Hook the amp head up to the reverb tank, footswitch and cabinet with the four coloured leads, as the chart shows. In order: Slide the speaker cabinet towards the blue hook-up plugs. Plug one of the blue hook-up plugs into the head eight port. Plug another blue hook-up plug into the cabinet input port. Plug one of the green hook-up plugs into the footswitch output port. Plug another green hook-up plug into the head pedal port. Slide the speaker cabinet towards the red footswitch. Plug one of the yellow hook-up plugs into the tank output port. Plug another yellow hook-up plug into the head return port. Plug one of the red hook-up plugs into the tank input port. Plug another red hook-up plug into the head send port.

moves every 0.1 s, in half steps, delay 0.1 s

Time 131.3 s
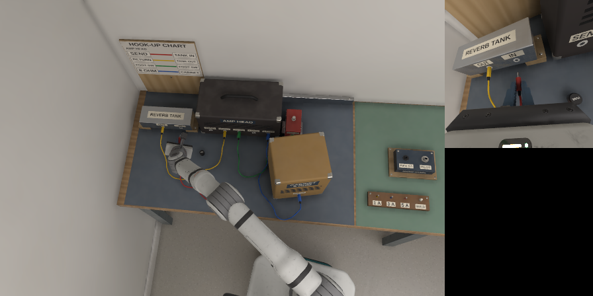C569 R407889399484572567595529491010e469790309

hold
hold
hold
R500498504
R500498508500502500500
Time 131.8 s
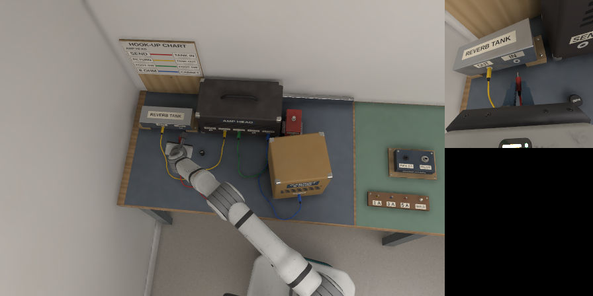C569 R407889399484572567595529491010e469790309

R500500512
R500500512
R502500512
R501500514
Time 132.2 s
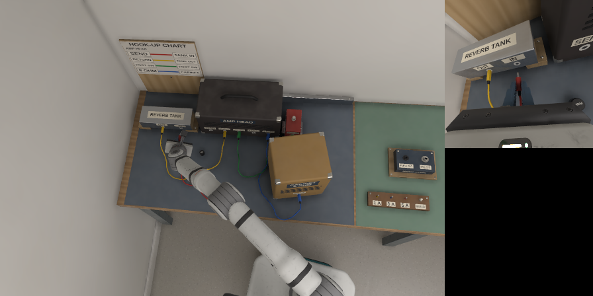C569 R407889402485572567595529490010e470792310

R501500514
R501500514
R502498512
R502500512502500500500
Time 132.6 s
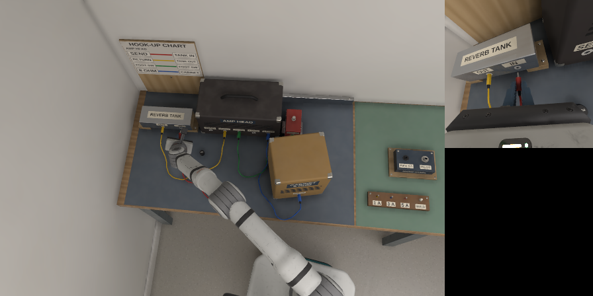C569 R407889404485572567595529490010e470794311

R500500512
R502500512
R502498512
R502498512
